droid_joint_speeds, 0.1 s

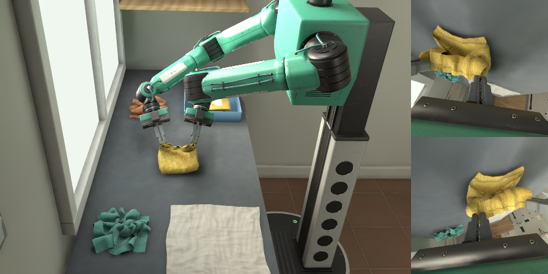R joints 51 29 -74 74 -71 68 -75, 557 -57 856, -33 68 -66, -94 -28 18, 4. L joints 69 -19 -121 71 73 -110 8, 433 -65 856, 18 74 -65, -98 8 -18, 2. Torso joints 757. Base. Camera 460 1300 1782, -4 -83 -55, -100 3 3

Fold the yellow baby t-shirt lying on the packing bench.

[-0.10, -0.06, 0.06, -0.25, 0.14, 0.07, -0.25, 1.00, -0.13, -0.10, -0.13, -0.25, -0.08, 0.04, -0.16, 1.00, 0.000, 0.000, 0.000, 0.00]
